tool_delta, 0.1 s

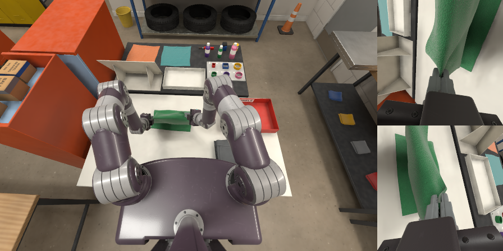R -8 839 503, -48 66 57, 7 -62 78, 7. L -249 864 494, 7 73 68, -8 68 -73, 5. Base. Head 0 63. Camera 1016, 0 89 45, 100 0 0

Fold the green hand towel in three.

R499497500501500500499 L500503500500500500495
